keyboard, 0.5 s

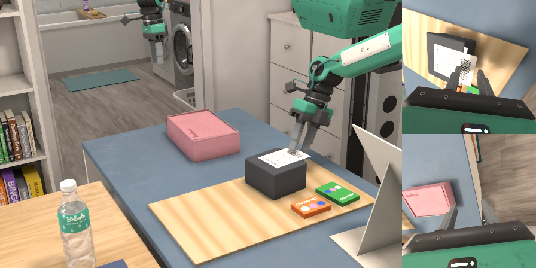R -169 448 1701, 5 99 -12, -39 14 91, 53. L 233 580 1239, -35 91 -23, 77 42 49, 36. Base. Camera 676, -2 39 92, 100 5 0

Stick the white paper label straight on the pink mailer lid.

L> a12 r4 s8
